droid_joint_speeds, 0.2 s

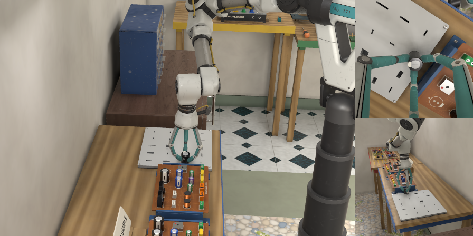R joints 11 78 -57 127 50 -74 9, 282 -415 32, -11 -12 -99, 69 70 -16, 21, tips 0 -15 196, 13 14 200, -15 8 200. Torso joints 523. Base. Camera 1445 789 1033, -61 -65 -45, -74 67 2

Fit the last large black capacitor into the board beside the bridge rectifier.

[0.19, -0.29, 0.00, -0.10, 0.10, -0.57, -0.02, 0.70, 0.000, 0.000, 0.000, 0.000, 0.000, 0.000, 0.000, 0.000, 0.000, 0.000, 0.000, 0.000, 0.00]
